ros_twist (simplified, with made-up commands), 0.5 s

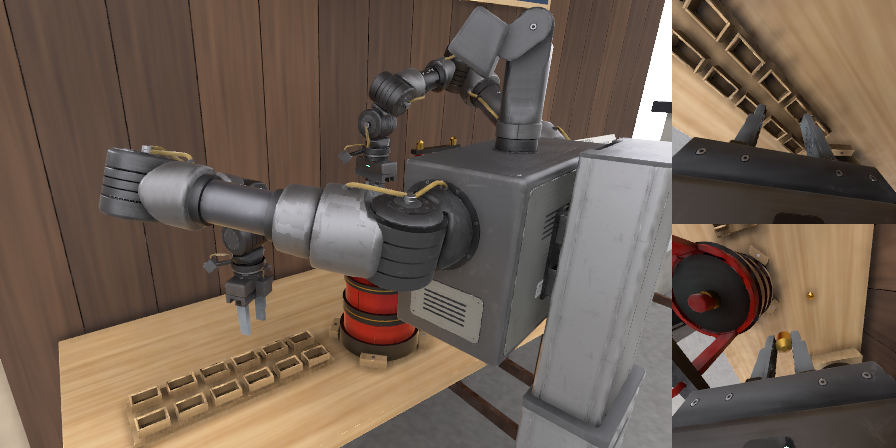R 448 -127 304, 1 0 -100, 98 -18 1, 21. L 466 245 113, 0 0 -100, 41 -91 0, 50. Base. Camera -227 657 631, 68 -65 -35, -69 -72 0

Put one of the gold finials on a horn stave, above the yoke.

right_twist: {linear: {x: -0.180, y: 0.003, z: 0.160}, angular: {x: 0.00, y: 0.00, z: 0.00}}
right_gripper: {position: 0.000}
left_twist: {linear: {x: 0.000, y: 0.000, z: 0.000}, angular: {x: 0.00, y: 0.00, z: 0.00}}
left_gripper: {position: 0.050}
cmd_vel: {linear: {x: 0.000, y: 0.000}, angular: {z: 0.000}}
